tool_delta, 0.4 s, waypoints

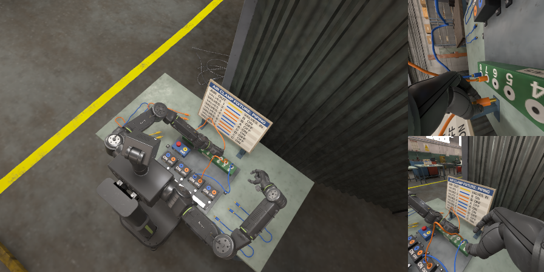R 352 1217 353, -53 82 22, 40 0 92, 14, tips 12 21 104, 13 58 105, 6 36 63, -9 34 55, -18 33 50. L 266 1554 609, 64 67 39, -52 0 85, 3, tips 9 -28 104, 14 -48 105, 5 -38 52, -9 -36 47, -19 -35 42. Base. Camera 1652, 9 90 42, 100 -10 0

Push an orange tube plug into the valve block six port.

R501500500500500500499t500500500i500500500m500500500r500500499l500500499 L512476493500500500498t505471486i506526486m500500500r500500500l500500500
